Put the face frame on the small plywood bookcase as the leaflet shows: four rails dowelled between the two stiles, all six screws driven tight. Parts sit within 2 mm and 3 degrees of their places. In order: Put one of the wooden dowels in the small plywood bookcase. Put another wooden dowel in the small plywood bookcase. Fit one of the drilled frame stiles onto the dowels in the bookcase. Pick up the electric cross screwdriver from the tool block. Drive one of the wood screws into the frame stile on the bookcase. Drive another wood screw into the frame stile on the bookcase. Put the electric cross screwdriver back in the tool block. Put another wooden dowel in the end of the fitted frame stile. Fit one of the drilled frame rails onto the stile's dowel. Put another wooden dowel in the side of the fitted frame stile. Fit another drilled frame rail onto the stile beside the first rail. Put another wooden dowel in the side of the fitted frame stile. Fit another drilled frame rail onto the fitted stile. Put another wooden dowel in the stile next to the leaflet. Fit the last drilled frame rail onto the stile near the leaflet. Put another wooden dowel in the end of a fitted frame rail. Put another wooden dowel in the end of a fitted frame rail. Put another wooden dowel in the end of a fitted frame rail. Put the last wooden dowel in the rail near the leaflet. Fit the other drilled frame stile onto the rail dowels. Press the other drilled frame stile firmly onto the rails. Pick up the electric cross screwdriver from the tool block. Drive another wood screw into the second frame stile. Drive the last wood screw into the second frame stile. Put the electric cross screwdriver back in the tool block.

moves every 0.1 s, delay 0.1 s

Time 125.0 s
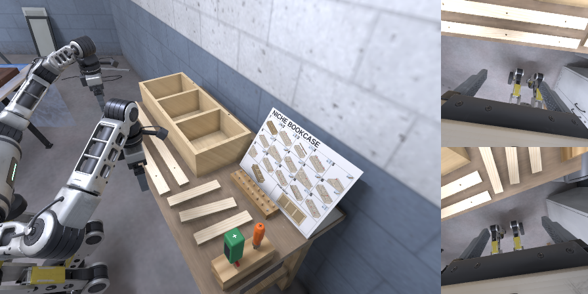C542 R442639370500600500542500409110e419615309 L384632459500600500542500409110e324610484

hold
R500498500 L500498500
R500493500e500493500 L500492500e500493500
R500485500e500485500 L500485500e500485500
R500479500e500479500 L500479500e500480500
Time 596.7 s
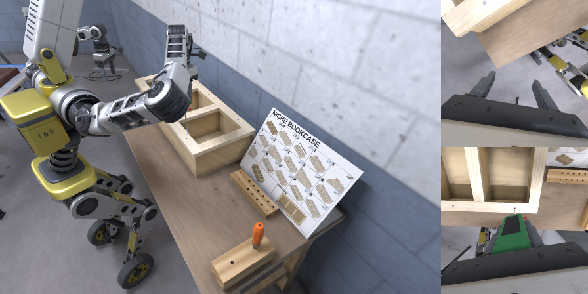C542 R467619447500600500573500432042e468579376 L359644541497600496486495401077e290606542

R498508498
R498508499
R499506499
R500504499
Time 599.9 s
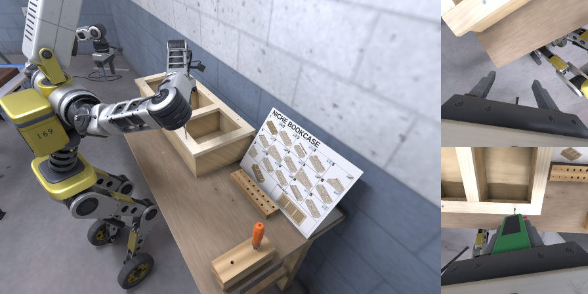C542 R465630446500600499574499432042e470584375 L358644541497600496486495401077e290606542

R502514501
R502514501
hold
R502514500
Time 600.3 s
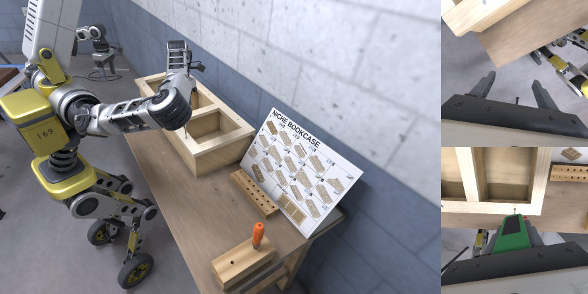C542 R465630446500600499574499432042e470584375 L358644541497600496486495401077e290606542

R502514500
R502515501
hold
hold
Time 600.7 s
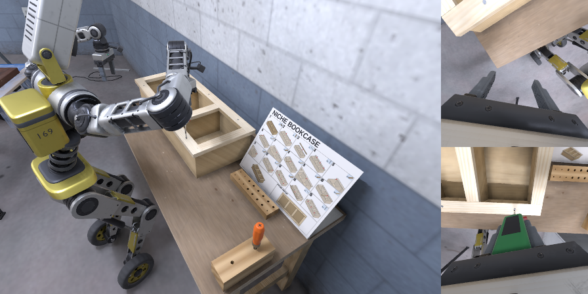C542 R465630446500600499574499433042e470584375 L358644541497600496486495401077e290606542

hold
R502514500
R502514500
R502515501
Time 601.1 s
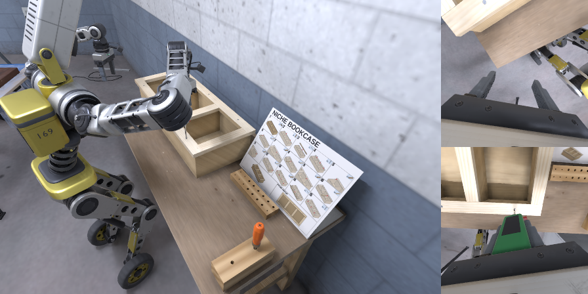C542 R465631446500600499574499433042e470585375 L358644541497600496486495401077e290606542

hold
hold
hold
R502514500
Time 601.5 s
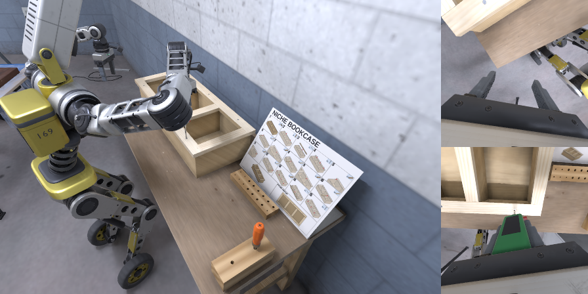C542 R465631446500600499574499433042e470585375 L358644541497600496486495401077e290606542

R502514500
R502515500
hold
hold
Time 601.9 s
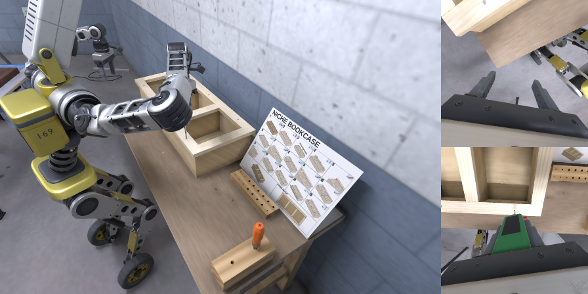C542 R465631446500600499574499433042e470585375 L358644541497600496486495401077e290606542

hold
R502515501
hold
hold
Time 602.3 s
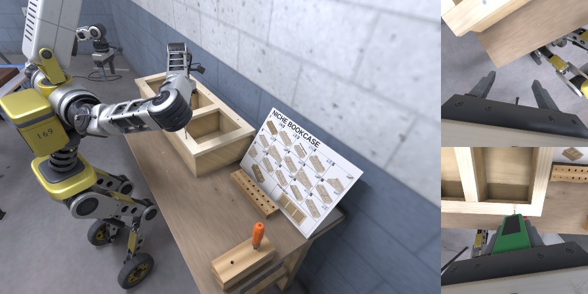C542 R465632446500600499574499433042e470585375 L358644541497600496486495401077e290606542

R502515500
hold
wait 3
R502511500
R502505500
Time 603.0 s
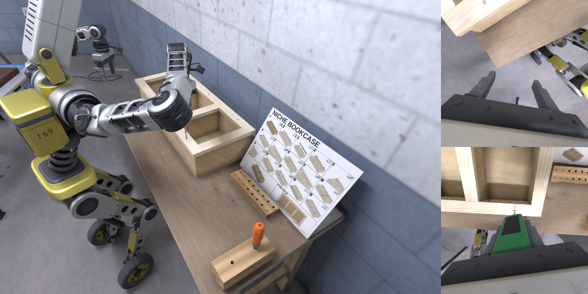C542 R465632446501600499575499434042e470585375 L358644541497600496486495401077e290606542

R502495500
R503485499
R508480496501500499500
R515483491500498500500
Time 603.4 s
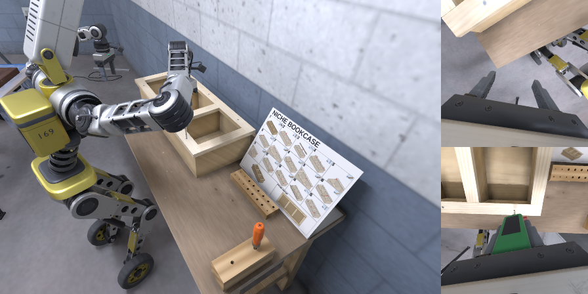C542 R467628445500600500573500432042e470585374 L359644541497600496486495401077e290606542

R528493485500497500500
R539502480500496500500
R544505477500496500500e498514486
R545505476500496499500e498511489
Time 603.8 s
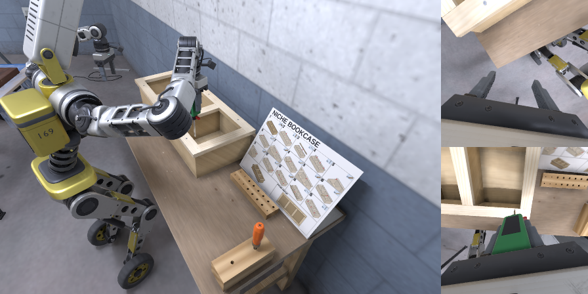C542 R478626439500600500576500435042e470589370 L359644541497600496486495401077e290606542

R546505476499496499500e499511491
R546507476499496500500e500509495
R544509478500496500500e501507498
R540510479500496499500e501505499
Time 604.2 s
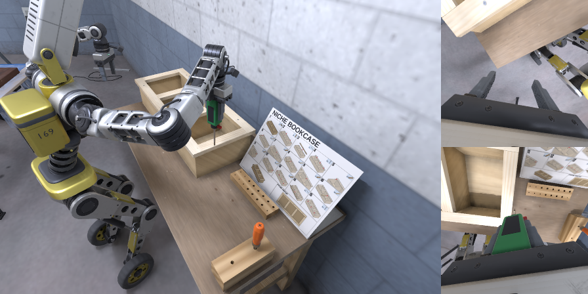C542 R498628429499600500580501440042e469594366 L359644541497600496486495401077e290606542

R531509484500497499500
R520506490500498499500
R510502496
R503500499
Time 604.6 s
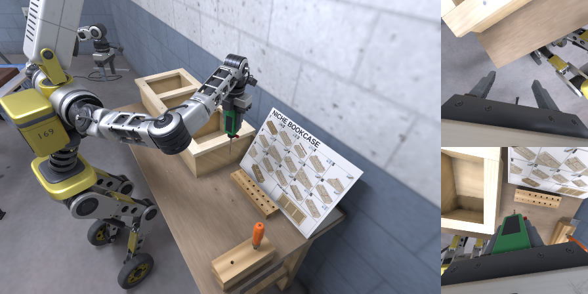C542 R512633422500600500582501443042e470596366 L359644541497600496486495401077e290606542

hold
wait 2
B500500499
B499500491
B498500477
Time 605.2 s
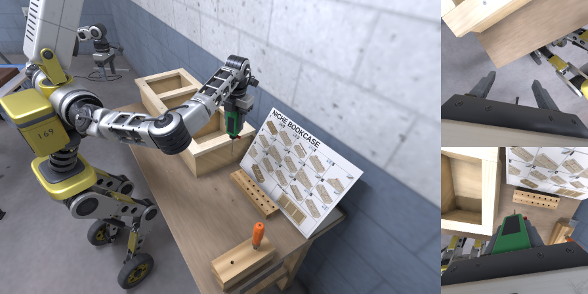C542 R512633421500600500582500443042e469596365 L359644541497600496486495401077e291606542

B496500461
R500499498 L501500499 B494500447
B493500438
B493501433
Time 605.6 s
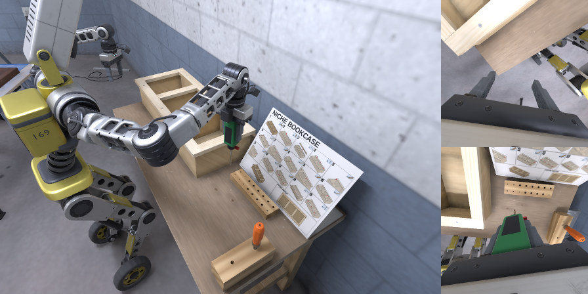C542 R509633404500600500576500435042e461596353 L370644539497600496475495403077e302606547

R499499500 B493501432
L500500501 B494501435
B494500442
B495500454
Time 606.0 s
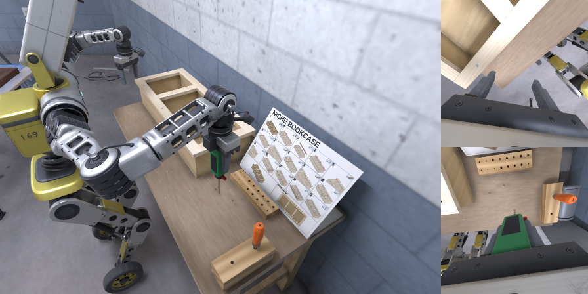C542 R498633371500600500561500421042e441596331 L390644532496600497456495410077e325606554

R500499501 B497500468
L499501501 B499500485
R501499503 L499501501
hold
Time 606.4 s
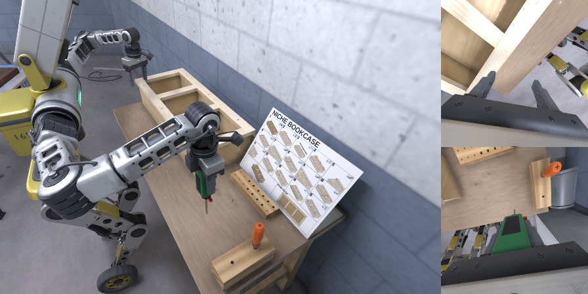C542 R491633355500600501552500415042e429596321 L399644527495600497447495415077e337606556

hold
R500499499
hold
hold
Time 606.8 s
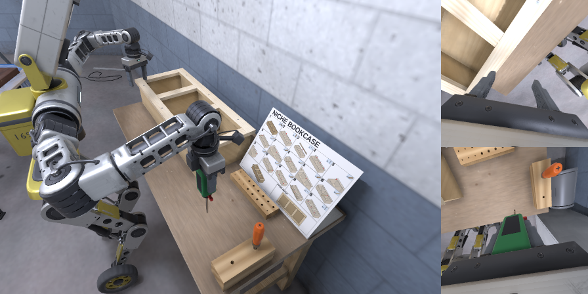C542 R491633356500600500553500415042e430596322 L399644527495600497447495415077e336606556

R504502495
R509505489
R515511479
R521515472
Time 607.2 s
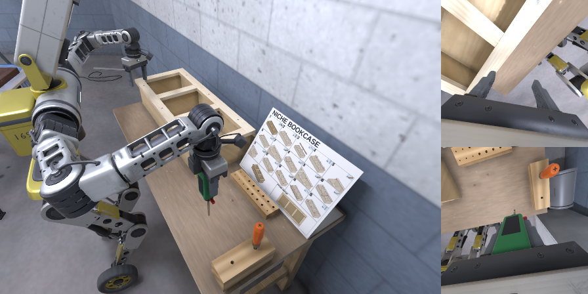C542 R493634354500600500552500415042e430596322 L399644527496600497447495415077e336606556

R525517466
R527518465
R526518465
R524516468
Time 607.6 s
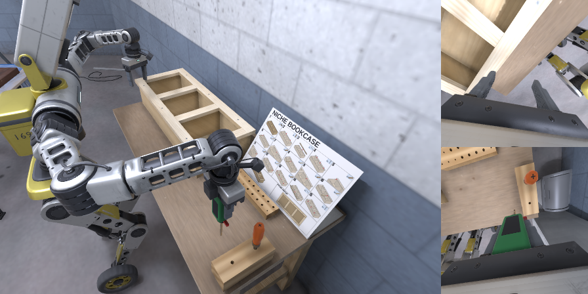C542 R503642340500600501552501415042e434597325 L399644527496600497447495415077e336606556

R518511476
R511507486
R505502494
R502499498
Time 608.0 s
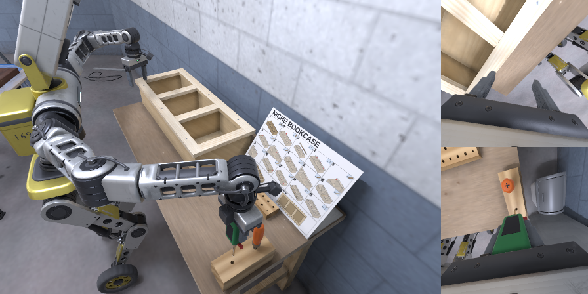C542 R511648329500600501552501415042e439598330 L399644527496600497447495415077e336606556

hold
hold
R499502500
R498505500
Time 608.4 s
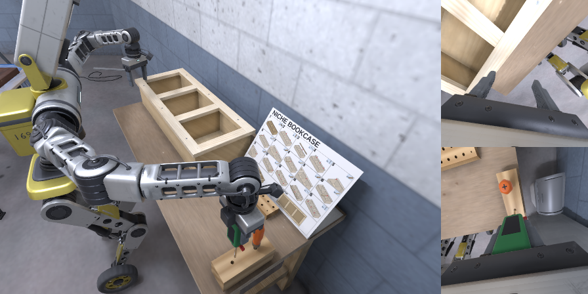C542 R512648329500600500553500415042e440598331 L399644527496600497447495415077e336606556

R497509499
R497511499499500500500
R497511499
R498510499
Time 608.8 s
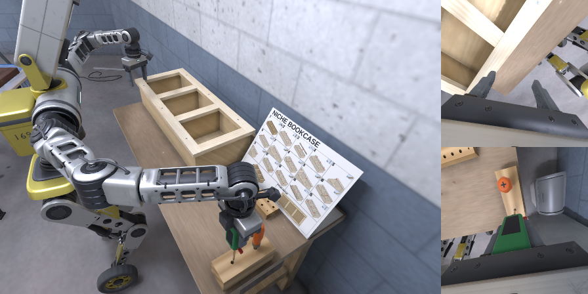C542 R511652328500600500552500415042e439600329 L399644527496600497447495415077e336606556

R500508499
R500505500
R500501501
hold
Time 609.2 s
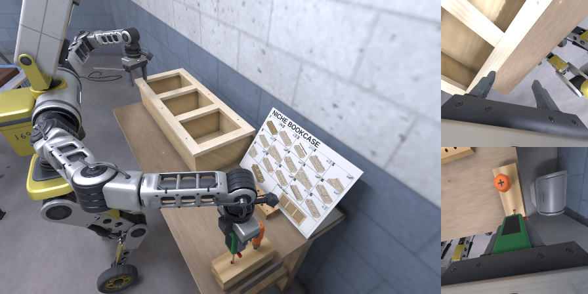C542 R510656328500600500552500415042e438601328 L399644527495600497447495415077e336606556

hold
R500506500
R500513500
R500523500501500501500
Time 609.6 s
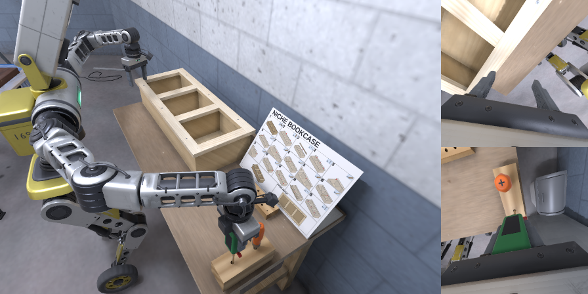C542 R510656328500600499552499415042e438601328 L399644527496600497447495415077e337606556

R500534499
R501530498
R499514500
R500507501
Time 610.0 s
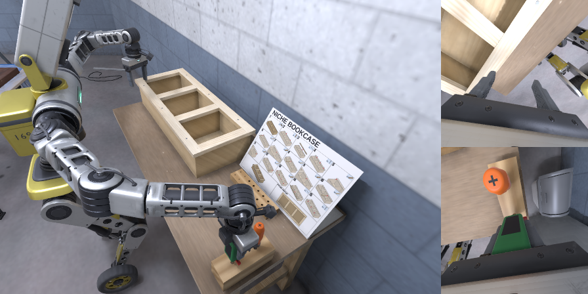C542 R510667328499600500552501415042e439605328 L399644527495600497447495415077e337606556

R501505500
R500502500
hold
hold
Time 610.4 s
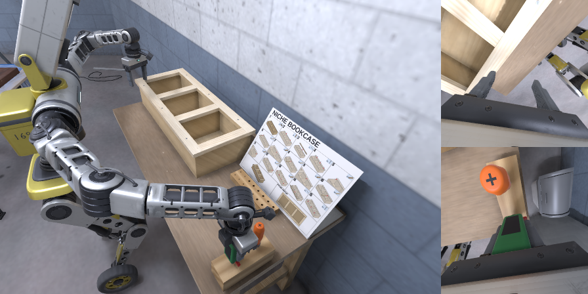C542 R510669328499600500552500415042e439606329 L399644527496600497447495415077e337606556

hold
R500501500500500500538
hold
hold
hold
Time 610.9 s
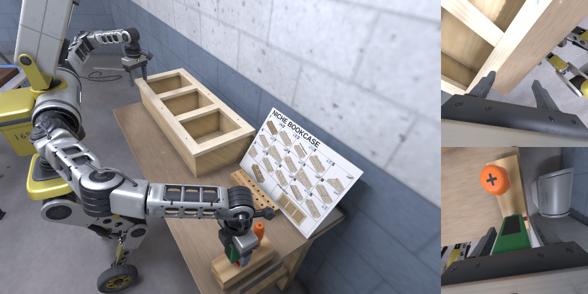C542 R510669328499600500552500415080e439606328 L399644527496600497447495415077e336606556

R500497500
R500490500
R500478500
R500466500e498486501
